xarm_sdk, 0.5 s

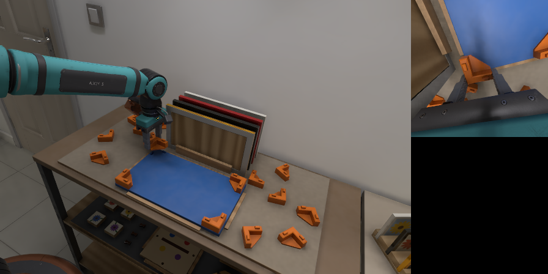R 619 -191 75, 0 0 -100, -100 8 0, 53. Camera -10 -648 645, 76 31 -57, 42 -90 8
arm.set_servo_cartesian([619.2, -191.0, 75.1, 179.9, 0.0, -94.6])
arm.set_gripper_position(408)

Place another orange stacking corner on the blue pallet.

arm.set_servo_cartesian([620.7, -192.9, 58.6, 179.8, 0.0, -92.1])
arm.set_gripper_position(331)
